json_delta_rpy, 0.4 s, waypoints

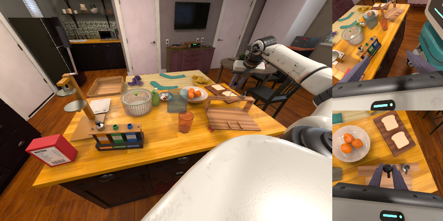R 310 -791 209, 24 -36 -90, -84 -55 -1, 30. L 368 136 340, 2 -75 -66, -100 0 -3, 128. Base. Head -42 40. Camera 133 -57 531, 57 -52 -64, -67 -74 0

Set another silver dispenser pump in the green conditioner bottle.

{"right": {"position": {"x": 14.7, "y": 40.4, "z": 63.0}, "rotation": {"roll": -0.1, "pitch": 0.1, "yaw": 5.2}, "grip": 0.19}, "left": {"position": {"x": 0.0, "y": 0.0, "z": 0.2}}, "head": {"pan": 0.1, "tilt": 0.0}}
